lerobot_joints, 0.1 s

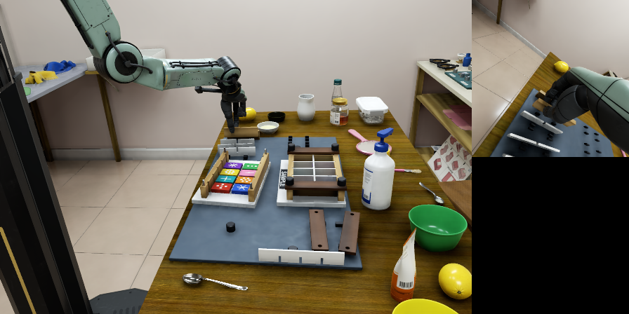R joints -27 12 69 30 -56 -54, 507 332 80, 1 0 -100, 33 94 0, 5, tips 19 44 148, 31 68 150, 9 68 150, -14 49 74. Torso joints 822. Base. Camera 306 -961 577, 14 89 -43, 98 -19 -7
{"j1.pos": -27.4, "j2.pos": 12.2, "j3.pos": 69.2, "j4.pos": 29.6, "j5.pos": -56.0, "j6.pos": -54.4, "grip.pos": 5, "thumb_x.pos": 19.2, "thumb_y.pos": 43.6, "thumb_z.pos": 148.4, "index_x.pos": 30.5, "index_y.pos": 67.6, "index_z.pos": 150.2, "middle_x.pos": 8.7, "middle_y.pos": 68.3, "middle_z.pos": 149.9, "ring_x.pos": -13.6, "ring_y.pos": 48.9, "ring_z.pos": 74.2, "t1.pos": 822.3, "forward.pos": 0.0, "left.pos": 0.0, "turn_left.pos": 0.0}

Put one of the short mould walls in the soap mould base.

{"j1.pos": -25.6, "j2.pos": 9.3, "j3.pos": 78.2, "j4.pos": 28.5, "j5.pos": -62.4, "j6.pos": -52.7, "grip.pos": 0, "thumb_x.pos": 20.3, "thumb_y.pos": 55.8, "thumb_z.pos": 144.6, "index_x.pos": 29.6, "index_y.pos": 61.7, "index_z.pos": 147.9, "middle_x.pos": 8.1, "middle_y.pos": 63.2, "middle_z.pos": 147.5, "ring_x.pos": -13.6, "ring_y.pos": 49.9, "ring_z.pos": 71.2, "t1.pos": 822.2, "forward.pos": 0.1, "left.pos": 0.0, "turn_left.pos": 0.0}
